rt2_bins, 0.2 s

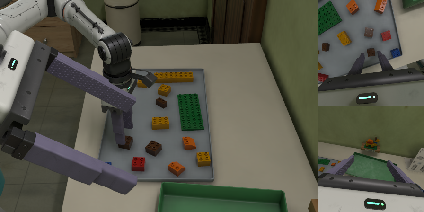R 458 -74 439, 77 14 -62, 17 -98 0, 128. L 349 333 51, 0 0 -100, -15 -99 0, 51. Base. Camera 551 -408 774, -11 76 -64, 99 12 -3

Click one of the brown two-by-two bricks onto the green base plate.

0 128 128 128 128 128 128 0 128 128 126 128 128 128 154 128 128 128
